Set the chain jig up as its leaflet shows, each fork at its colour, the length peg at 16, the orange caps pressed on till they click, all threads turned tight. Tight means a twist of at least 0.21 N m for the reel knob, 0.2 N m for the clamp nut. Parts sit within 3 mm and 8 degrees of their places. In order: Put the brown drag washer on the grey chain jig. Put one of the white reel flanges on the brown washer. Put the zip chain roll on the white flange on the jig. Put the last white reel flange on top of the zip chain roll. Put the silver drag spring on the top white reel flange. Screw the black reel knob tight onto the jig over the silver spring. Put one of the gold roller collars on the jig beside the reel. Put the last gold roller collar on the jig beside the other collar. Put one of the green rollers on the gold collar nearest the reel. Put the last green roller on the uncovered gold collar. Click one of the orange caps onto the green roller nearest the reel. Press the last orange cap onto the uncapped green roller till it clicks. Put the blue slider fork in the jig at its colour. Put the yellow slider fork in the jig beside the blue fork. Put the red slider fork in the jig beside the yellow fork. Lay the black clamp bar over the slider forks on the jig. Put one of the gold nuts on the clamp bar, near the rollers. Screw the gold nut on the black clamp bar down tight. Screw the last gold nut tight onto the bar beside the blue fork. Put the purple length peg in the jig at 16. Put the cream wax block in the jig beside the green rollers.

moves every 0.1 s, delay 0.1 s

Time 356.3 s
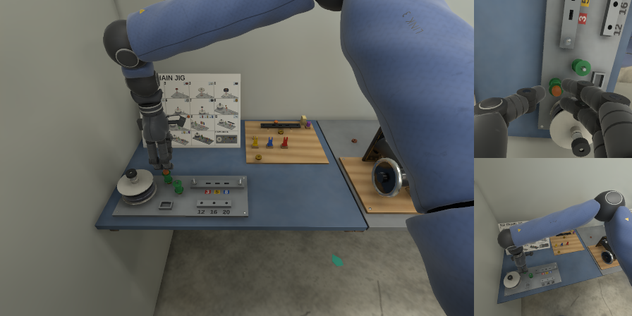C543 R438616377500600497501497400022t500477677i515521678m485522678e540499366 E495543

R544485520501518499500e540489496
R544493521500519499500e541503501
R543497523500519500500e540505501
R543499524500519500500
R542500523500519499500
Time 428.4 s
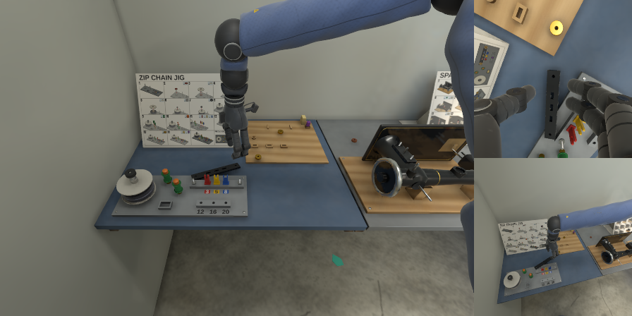C543 R492620395499600501541501409044t500464677i515531678m485531678e590499361 E495543

Rt500503499i500498499m500498499
Rt500508498i500496499m500496499
R500501499t500501500i500499500m500499500
R500503499t500499501i500502501m500502501
R499504499
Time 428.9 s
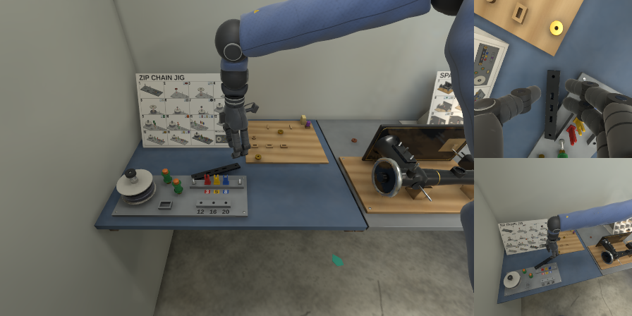C543 R492621395499600501541501409035t500470676i515527677m485527677e591500361 E495543

R499505499
R499505499
R499505499500500499500
R499505499
R499506498
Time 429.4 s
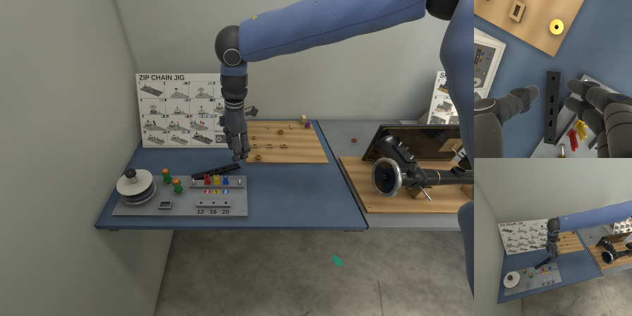C543 R492624395499600500541501409039t500468677i515529678m485530678e590502362 E495543

R499506498
R499506499
R499506499
R499506499
R499506499
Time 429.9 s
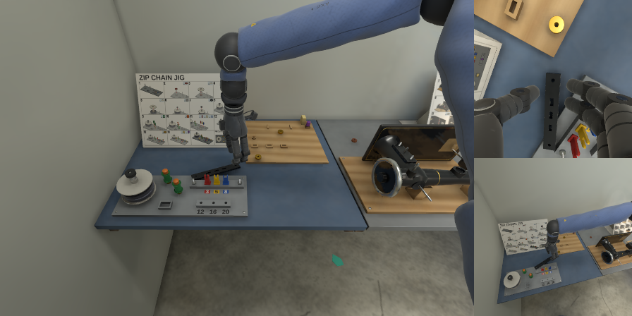C543 R492628394500600500541501409039t500468677i515529678m485530678e589504363 E495543

R499506499
R499506499
R499505499
R500505499e499503501
R500506499
